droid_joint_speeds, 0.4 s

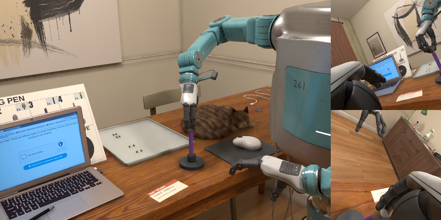R joints 96 100 -111 134 -92 39 156, 323 -317 152, 0 -1 -100, 62 79 -1, 9, tips 15 33 124, 24 57 126, 7 58 125. L joints 26 53 -67 125 -4 -8 62, 342 27 113, 12 -66 -74, -61 54 -58, 96, tips 15 12 123, 21 -106 124, 4 -106 125. Torso joints 294. Base. Camera 823 566 535, -40 -86 -31, -90 43 -4

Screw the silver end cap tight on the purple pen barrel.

[-0.02, 0.01, 0.00, 0.03, -0.13, -0.04, 0.18, 0.80, 0.001, -0.016, 0.001, 0.000, 0.019, 0.000, 0.000, 0.017, 0.001, 0.00, 0.00, 0.00, 0.00, 0.00, 0.00, 0.00, 0.00, 0.000, 0.000, 0.000, 0.000, 0.000, 0.000, 0.000, 0.000, 0.000, 0.001, 0.000, 0.000, 0.000]
